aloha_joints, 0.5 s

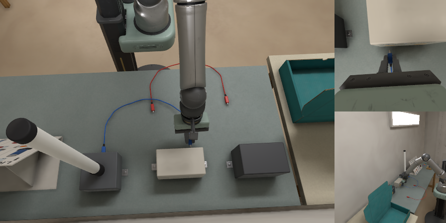R joints 65 34 -13 109 10 19 3, 160 -547 50, 1 -33 -94, -100 -3 0, 12. Torso joints 495. Base. Camera 70 -764 857, 2 38 -93, 100 -5 0
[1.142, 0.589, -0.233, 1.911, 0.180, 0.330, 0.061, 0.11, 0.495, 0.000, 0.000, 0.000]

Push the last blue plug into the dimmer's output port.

[1.160, 0.610, -0.228, 1.867, 0.182, 0.352, 0.051, 0.00, 0.495, 0.000, 0.000, 0.000]
